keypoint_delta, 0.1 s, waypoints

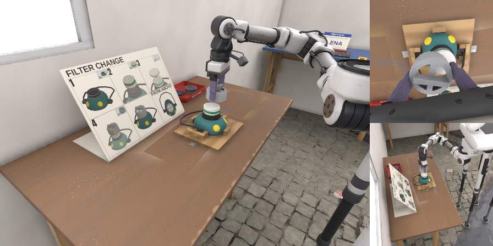R 124 314 756, 0 100 0, -45 0 -89, 73. Base. Camera 1280, 1 51 86, 100 -2 0

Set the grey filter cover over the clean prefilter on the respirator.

R487500481473500500526500501 B500500501
